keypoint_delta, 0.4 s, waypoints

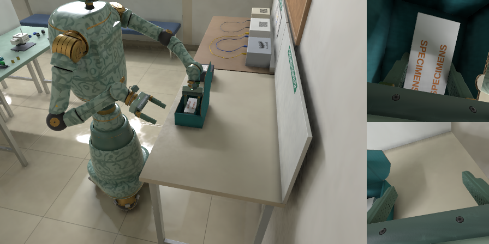R -124 720 947, 88 40 -27, -30 0 -95, 110. L 30 874 1198, -9 91 -40, -97 0 23, 57. Base. Camera 919, -1 63 78, 100 2 0

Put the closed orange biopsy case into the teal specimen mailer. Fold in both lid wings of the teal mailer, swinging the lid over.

R500500500 L499506500511500498491500502 B500500500
